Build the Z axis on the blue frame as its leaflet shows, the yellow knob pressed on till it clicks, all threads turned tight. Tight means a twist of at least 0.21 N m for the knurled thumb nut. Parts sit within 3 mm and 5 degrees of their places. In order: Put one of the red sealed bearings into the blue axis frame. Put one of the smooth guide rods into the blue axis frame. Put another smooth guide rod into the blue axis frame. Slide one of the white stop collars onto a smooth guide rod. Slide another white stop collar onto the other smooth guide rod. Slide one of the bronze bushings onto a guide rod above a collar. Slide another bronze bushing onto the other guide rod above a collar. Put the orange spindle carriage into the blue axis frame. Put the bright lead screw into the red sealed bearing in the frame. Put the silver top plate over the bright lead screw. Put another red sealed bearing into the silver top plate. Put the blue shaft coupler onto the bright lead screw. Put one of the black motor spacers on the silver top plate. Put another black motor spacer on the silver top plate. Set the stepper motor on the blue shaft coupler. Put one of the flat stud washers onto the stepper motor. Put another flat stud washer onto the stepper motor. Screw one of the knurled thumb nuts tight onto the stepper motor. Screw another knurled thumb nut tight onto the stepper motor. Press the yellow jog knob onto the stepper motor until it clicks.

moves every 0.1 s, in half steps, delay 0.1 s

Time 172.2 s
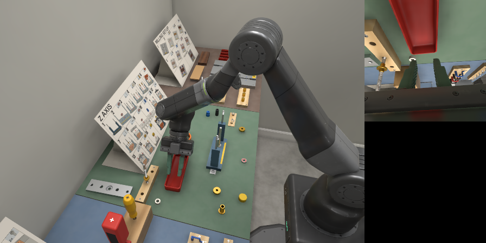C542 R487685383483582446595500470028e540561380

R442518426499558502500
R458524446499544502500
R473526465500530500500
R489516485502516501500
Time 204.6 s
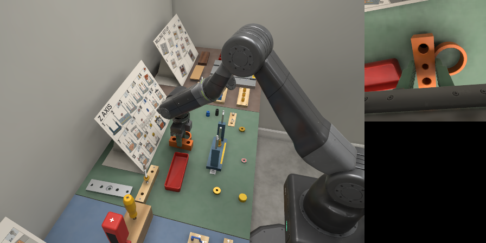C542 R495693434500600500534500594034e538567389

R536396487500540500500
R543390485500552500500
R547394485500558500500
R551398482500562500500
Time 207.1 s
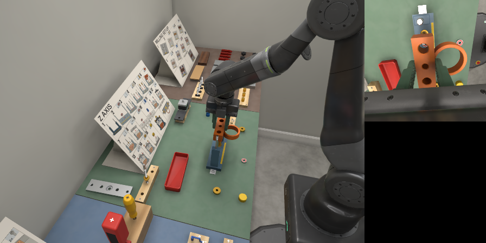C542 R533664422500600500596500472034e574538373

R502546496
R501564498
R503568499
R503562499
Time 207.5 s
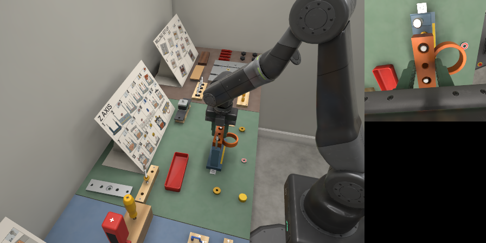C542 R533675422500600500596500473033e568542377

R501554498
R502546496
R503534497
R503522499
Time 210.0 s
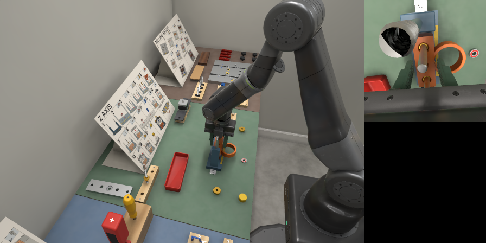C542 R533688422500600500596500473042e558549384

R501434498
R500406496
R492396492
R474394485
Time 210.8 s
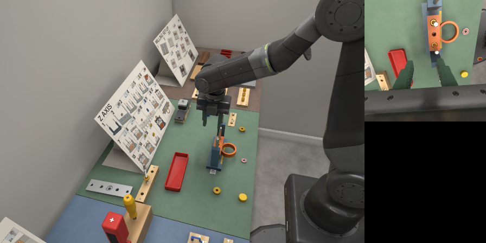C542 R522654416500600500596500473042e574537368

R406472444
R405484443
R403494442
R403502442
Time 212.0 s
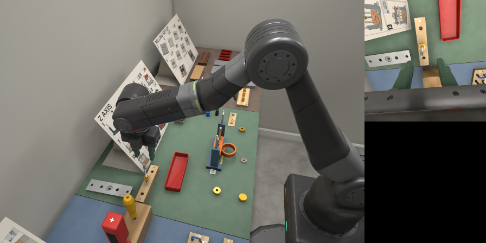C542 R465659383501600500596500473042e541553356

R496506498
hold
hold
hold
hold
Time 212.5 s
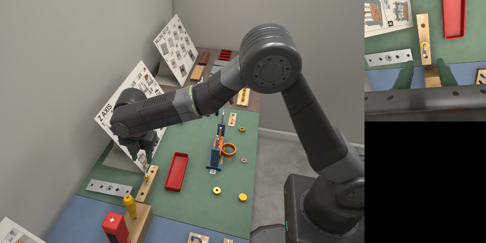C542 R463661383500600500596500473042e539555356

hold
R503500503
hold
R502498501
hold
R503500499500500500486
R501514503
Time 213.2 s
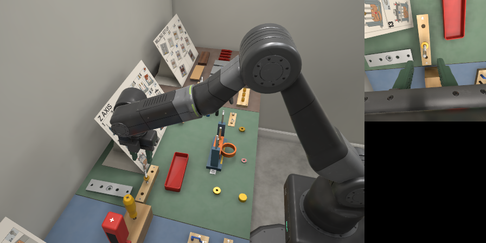C542 R463661383500600500596500473042e539555356

R502530505
R502544505
R501548503
R502540501
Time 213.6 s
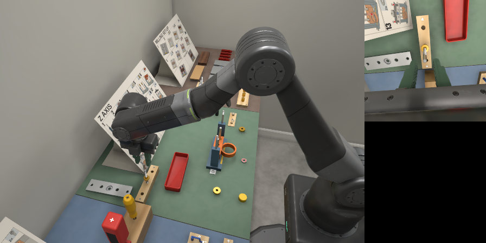C542 R463667384500600500596500473028e537557357

R502524501
R503510499
hold
hold
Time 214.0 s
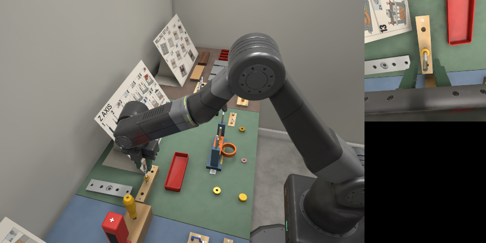C542 R463673384500600500596500473028e534560357

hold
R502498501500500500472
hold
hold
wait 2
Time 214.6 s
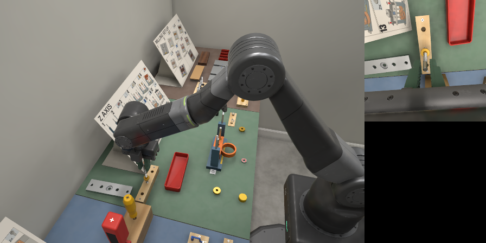C542 R463673384500600500596500473007e534560357

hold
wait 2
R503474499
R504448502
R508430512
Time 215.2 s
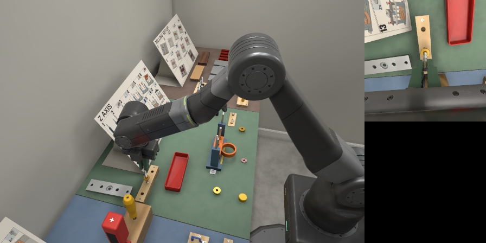C542 R463672384500600500596500473007e535559357

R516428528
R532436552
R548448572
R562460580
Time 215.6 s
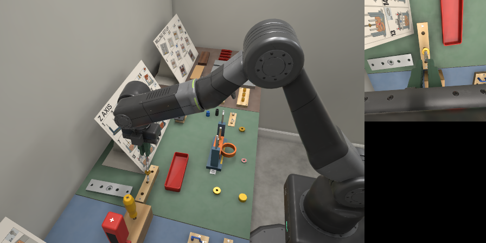C542 R467657390500600500596500473003e542553359

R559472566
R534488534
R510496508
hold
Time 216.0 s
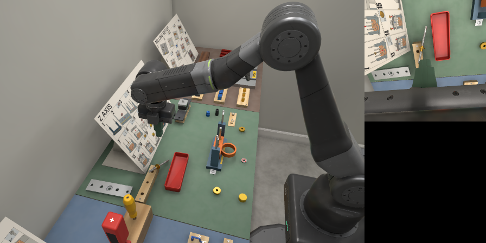C542 R477651403499600499596500473000e549549365

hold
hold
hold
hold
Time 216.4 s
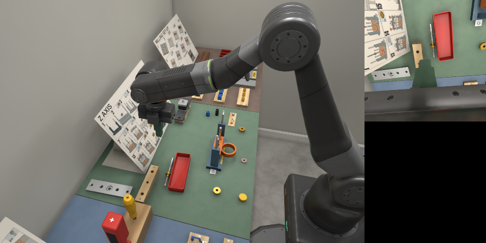C542 R477651403500600500596500473000e549549365

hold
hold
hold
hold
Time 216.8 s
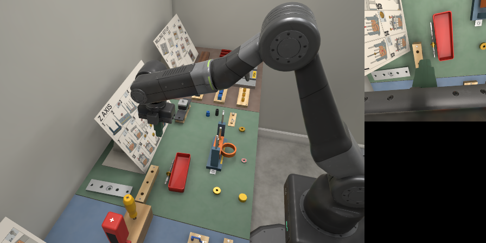C542 R477651403500600500596500473000e549549364

R508516490499478502522
R515538480501454503500
R516554478500432504500
R514560482500420504500
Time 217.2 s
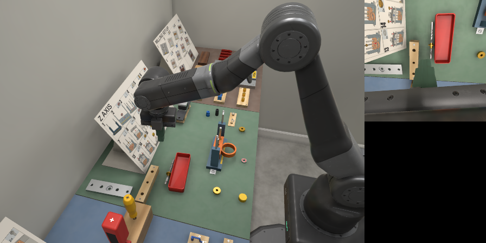C542 R479657400499600500600501494001e549549364

R512562488500414506500
R509560489498414506500
R508558492498414504500
R505560493498414504500
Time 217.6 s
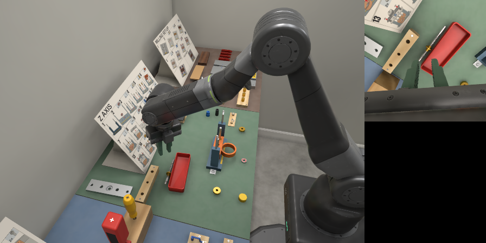C542 R481670398496600497584505554022e546551365

R505562493497416503500
R504564495495420502500
R503558499497432503500
R503548499497450503500
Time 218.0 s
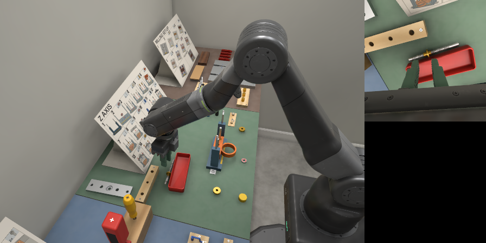C542 R481684397497600492539508592022e539557367

R503528499499472502500
hold
hold
hold
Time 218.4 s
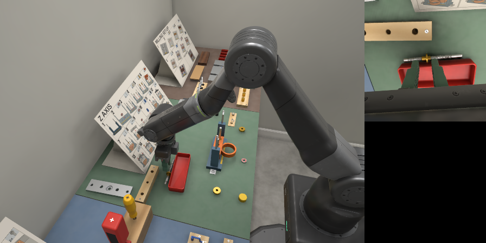C542 R481689397498600491522509597022e535561369

R503510499
R505522498
R507532499
R504534500
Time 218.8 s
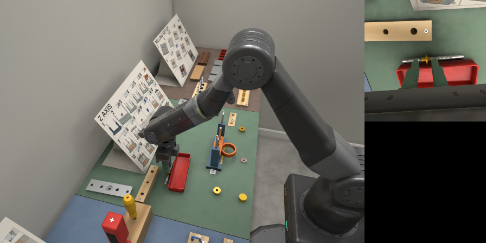C542 R482692396498600491522509597022e534562369

R503526499
R503516499
R503506499
hold
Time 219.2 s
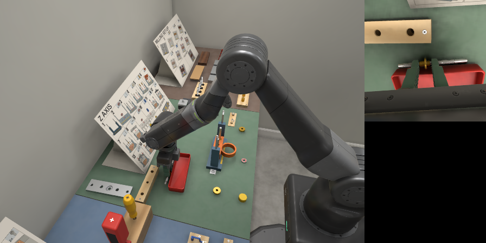C542 R482698396498600491522509597022e531566370

hold
hold
hold
R501498498
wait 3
R500498500501500498478
hold
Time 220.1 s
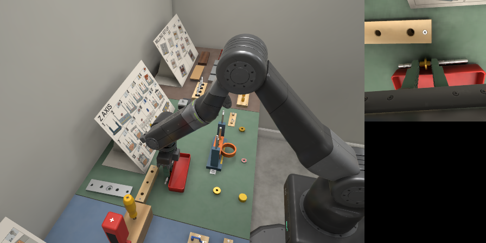C542 R482697396498600491522509597022e531566370

R503498499500500500500
hold
hold
R500500500
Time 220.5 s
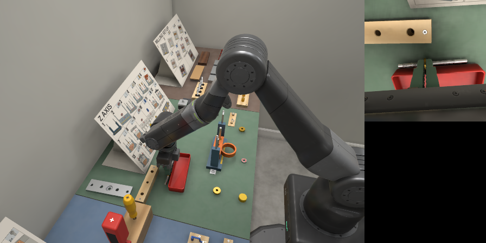C542 R482697396498600491522509597003e531566370

hold
hold
hold
R499494502
R497490507
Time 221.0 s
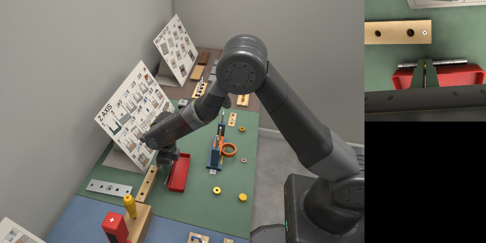C542 R482697396498600491522509597002e531566370

R498486521500504500500
R499486534500510500500
R499488549500514500500
R498492556500516500500
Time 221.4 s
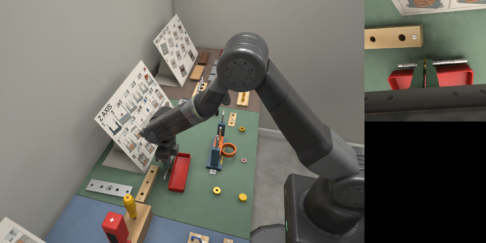C542 R481695402498600491527509596002e532566372

R498498558500520500500
R497504555502522501500
R493508547502520501500
R494510536500518500500
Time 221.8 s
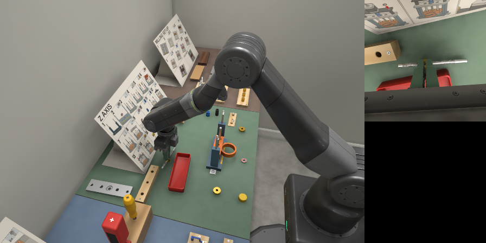C542 R480695414497600492540509591002e532568379

R495508522500512500500
R500508511
hold
hold
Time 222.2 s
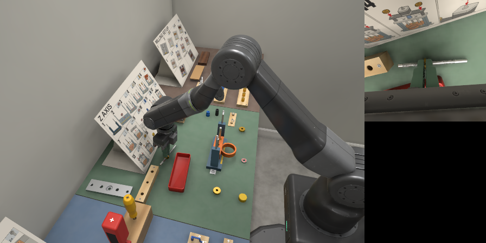C542 R479697418496600492547509588002e531571382

hold
hold
R501498498500500500513
hold
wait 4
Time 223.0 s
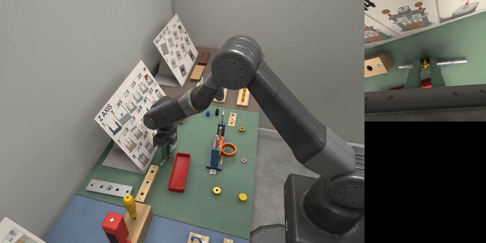C542 R479697418496600492547509588015e531571382

hold
hold
hold
hold
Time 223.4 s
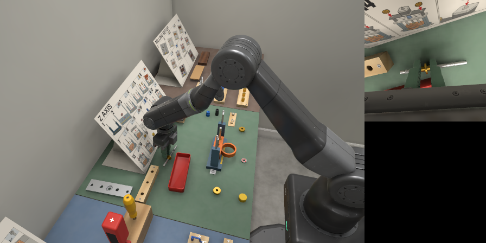C542 R479697418496600492547509588015e531571382

R508476501502490505513
R517452507506476511500
R530444517512454524500
R540456523512434533500
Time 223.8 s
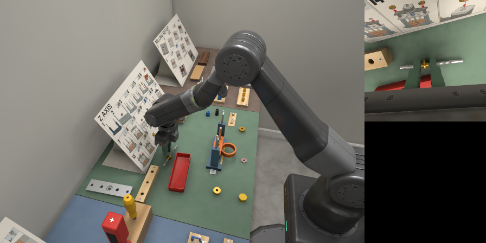C542 R481693419493600493539509592015e535567382

R542470530508428538500
R534480532504428538500
R526488530500430537500
R518492529495430537500
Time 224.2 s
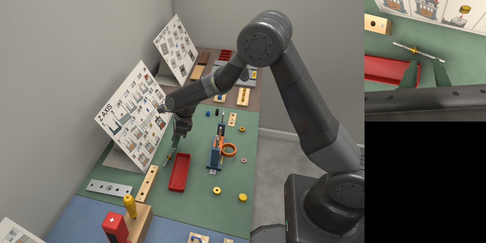C542 R488686425471595490488507599028e547558387

R510496528489428537500
R502498522483426536500
R495504513476426536500
R491508501472428532500
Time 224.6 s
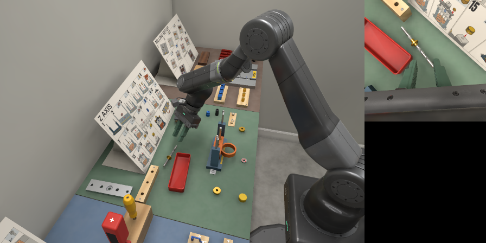C542 R490685431458583464439503579028e551564402

R490518492475436524500
R490528487478450517500
R494526489485470509500
R499512493
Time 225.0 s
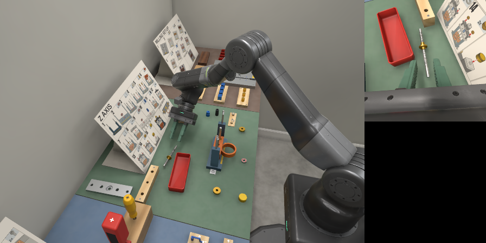C542 R488689431468567433410501544028e544583414

hold
R502498496500500500500
hold
hold
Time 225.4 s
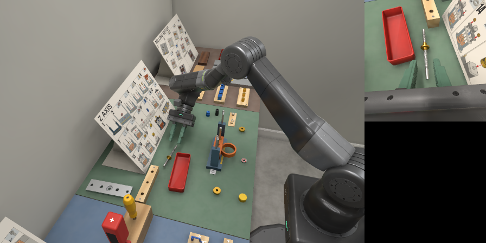C542 R488690430470564429408500539028e543586416

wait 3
R502498496
hold
hold
R501500498
R501510498
R501522498
